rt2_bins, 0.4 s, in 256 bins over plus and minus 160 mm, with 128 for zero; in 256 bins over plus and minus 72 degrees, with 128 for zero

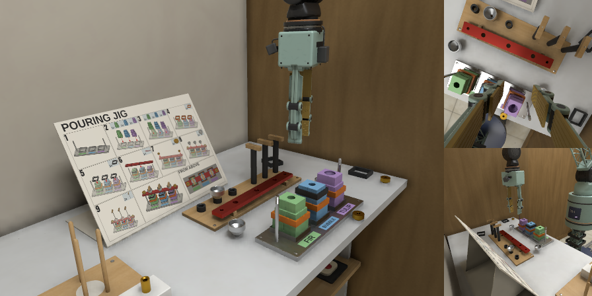R 785 -59 200, -1 1 -100, 27 -96 -1, 59. Camera 323 697 456, 66 -68 -32, -72 -69 -3

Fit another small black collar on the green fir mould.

0 191 75 137 128 129 169 153
